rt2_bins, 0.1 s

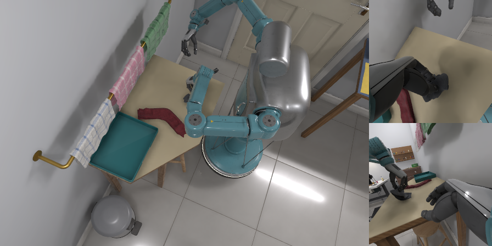R 436 -284 879, -42 72 -55, 80 58 16, 26, tips 15 26 124, 21 67 125, 4 67 125. L 383 -34 876, -30 18 -93, -81 47 35, 4, tips 15 -33 125, 21 -52 126, 4 -52 126. Base. Camera 464 761 2213, -3 -41 -91, -99 -14 10

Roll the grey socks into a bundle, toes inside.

0 128 128 128 128 128 128 185 128 128 128 128 128 128 128 128 128 131 126 126 132 137 129 255 128 128 128 128 128 128 128 128 128 128 128 128
